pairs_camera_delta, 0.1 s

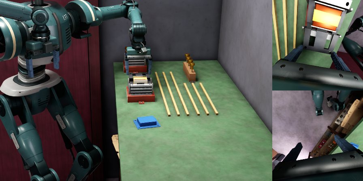R -350 -79 1639, 0 92 39, 65 -30 70, 110. L 12 -90 2077, 0 92 40, -100 3 -6, 96. Base. Camera 1623, 0 -92 -39

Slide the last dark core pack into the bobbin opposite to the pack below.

R: position x=+0 y=+0 z=+0 | L: position x=+0 y=+0 z=-3 rotation rx=-0.5 ry=+0.0 rz=+0.0 grip=-13 | base forward=+0 left=+0 turn_left=+0.0
